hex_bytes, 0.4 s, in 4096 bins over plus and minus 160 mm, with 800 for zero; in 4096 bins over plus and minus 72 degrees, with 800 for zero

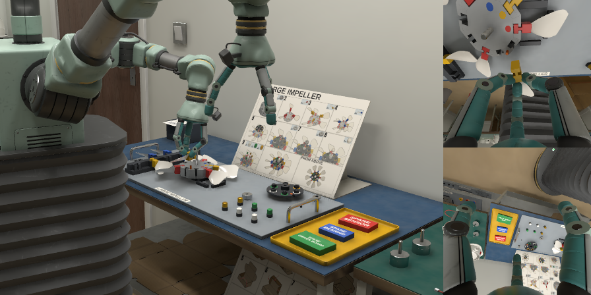R 57 242 1143, 0 100 0, -45 0 89, 142, tips 0 -82 147, 71 41 147, -71 41 147. L -101 468 1620, -18 97 -15, 92 11 -37, 7, tips 0 16 146, 9 -6 145, -7 -3 143. Base. Camera 584, 0 27 96, 100 0 0

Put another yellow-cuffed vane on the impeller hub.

7FD80A7FE8008008000008008008008008008008008008008AF7729317F7808809FFF800800800800800800800800800800800800
